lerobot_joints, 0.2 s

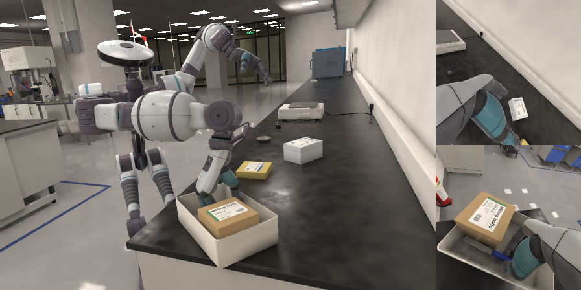R joints 129 0 -95 48 -98 95 -42, 946 103 881, 10 38 -92, 4 -92 -38, 12, tips 22 41 152, 30 72 155, 6 74 155. L joints 80 145 -24 142 -80 55 -31, 457 479 1190, 76 -21 -61, 7 -92 39, 119, tips 21 13 152, 30 -130 154, 6 -130 154. Torso joints 298. Camera 1565 -160 1260, -90 35 -28, 39 92 -9
{"right_j1.pos": 129.0, "right_j2.pos": 0.1, "right_j3.pos": -94.9, "right_j4.pos": 48.0, "right_j5.pos": -98.3, "right_j6.pos": 95.4, "right_j7.pos": -42.2, "right_grip.pos": 10, "right_thumb_x.pos": 22.5, "right_thumb_y.pos": 41.2, "right_thumb_z.pos": 152.4, "right_index_x.pos": 29.8, "right_index_y.pos": 72.3, "right_index_z.pos": 154.6, "right_middle_x.pos": 5.8, "right_middle_y.pos": 73.9, "right_middle_z.pos": 154.7, "left_j1.pos": 79.9, "left_j2.pos": 145.2, "left_j3.pos": -23.7, "left_j4.pos": 141.7, "left_j5.pos": -80.4, "left_j6.pos": 55.3, "left_j7.pos": -30.7, "left_grip.pos": 100, "left_thumb_x.pos": 21.3, "left_thumb_y.pos": 13.5, "left_thumb_z.pos": 151.9, "left_index_x.pos": 29.9, "left_index_y.pos": -129.6, "left_index_z.pos": 153.6, "left_middle_x.pos": 5.8, "left_middle_y.pos": -130.1, "left_middle_z.pos": 154.5, "t1.pos": 298.2}

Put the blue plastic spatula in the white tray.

{"right_j1.pos": 129.0, "right_j2.pos": 0.1, "right_j3.pos": -94.9, "right_j4.pos": 48.0, "right_j5.pos": -98.3, "right_j6.pos": 95.4, "right_j7.pos": -42.2, "right_grip.pos": 0, "right_thumb_x.pos": 23.5, "right_thumb_y.pos": 49.2, "right_thumb_z.pos": 150.4, "right_index_x.pos": 29.8, "right_index_y.pos": 66.3, "right_index_z.pos": 152.6, "right_middle_x.pos": 5.8, "right_middle_y.pos": 71.9, "right_middle_z.pos": 153.7, "left_j1.pos": 79.9, "left_j2.pos": 145.2, "left_j3.pos": -23.7, "left_j4.pos": 141.7, "left_j5.pos": -80.4, "left_j6.pos": 55.3, "left_j7.pos": -30.7, "left_grip.pos": 100, "left_thumb_x.pos": 21.3, "left_thumb_y.pos": 13.5, "left_thumb_z.pos": 151.9, "left_index_x.pos": 29.9, "left_index_y.pos": -129.5, "left_index_z.pos": 153.6, "left_middle_x.pos": 5.8, "left_middle_y.pos": -130.1, "left_middle_z.pos": 154.5, "t1.pos": 298.2}
